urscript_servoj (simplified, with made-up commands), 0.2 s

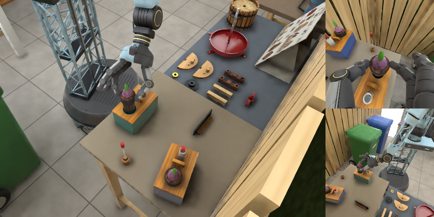R joints 21 41 -16 124 66 -36 75, 491 -522 182, 1 -80 -60, -100 -3 2, 51, tips 0 -39 176, 30 95 176, 0 36 178, -30 94 176. Torso joints 620. Camera 775 -1031 901, -17 55 -82, 95 32 2
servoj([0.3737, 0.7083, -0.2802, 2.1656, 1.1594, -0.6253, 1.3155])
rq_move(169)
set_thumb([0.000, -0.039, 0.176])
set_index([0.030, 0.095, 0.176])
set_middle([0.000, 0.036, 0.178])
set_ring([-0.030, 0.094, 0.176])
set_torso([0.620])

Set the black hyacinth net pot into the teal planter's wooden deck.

servoj([0.3828, 0.7426, -0.2689, 2.1582, 1.1323, -0.6376, 1.3555])
rq_move(194)
set_thumb([0.000, -0.029, 0.174])
set_middle([0.000, 0.020, 0.175])
set_ring([-0.030, 0.095, 0.176])
